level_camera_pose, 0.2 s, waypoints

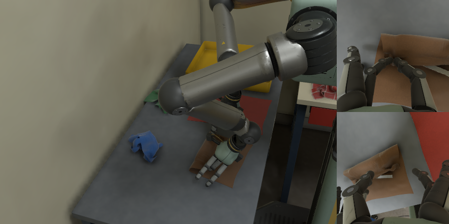R 147 926 1080, -23 97 2, 70 15 70, 89, tips 0 -54 145, 23 103 129, 0 53 147, -23 102 129. L 87 975 925, -53 83 20, 40 3 92, 0, tips 0 10 145, 23 -84 143, 0 -6 147, -23 -78 145. Base. Camera 998, -4 61 79, 100 7 0
R537731520477597502570515570089t500500500i500500500m500500500r500500500 L522744481447583520540503592000t500500500i500500500m500500500r500500500 B500500500

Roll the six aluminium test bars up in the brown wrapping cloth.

R535731520481598500580516558096t500496500m500503500 Lt500490496i500495497m500517492r500501500
